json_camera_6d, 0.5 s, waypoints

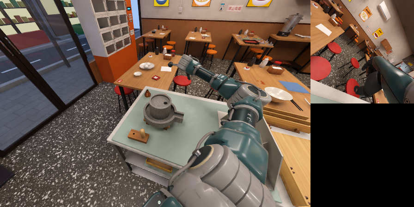R 259 -209 754, 35 50 79, 41 -84 35, 35, tips 15 12 125, 15 80 125, 6 43 75, -10 40 66, -22 39 59. Base. Head -42 44. Camera 1389, 0 -72 -70
{"arm": {"position": [0.259, -0.209, 0.754], "rotation": [-0.842, -0.203, 0.499, 0.409, -0.844, 0.348], "gripper": 0.035, "thumb": [0.015, 0.012, 0.125], "index": [0.015, 0.080, 0.125], "middle": [0.006, 0.043, 0.075], "ring": [-0.010, 0.040, 0.066], "little": [-0.022, 0.039, 0.059]}, "base": [0.000, 0.000, 0.000], "head": [-0.734, 0.766]}

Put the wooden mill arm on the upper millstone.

{"arm": {"position": [0.193, -0.168, 0.787], "rotation": [-0.964, 0.242, 0.109, -0.148, -0.831, 0.537], "gripper": 0.033, "thumb": [0.015, 0.013, 0.124], "index": [0.015, 0.079, 0.125], "middle": [0.006, 0.043, 0.074], "ring": [-0.010, 0.040, 0.066], "little": [-0.021, 0.039, 0.060]}, "base": [0.000, 0.000, 0.000], "head": [-0.734, 0.767]}
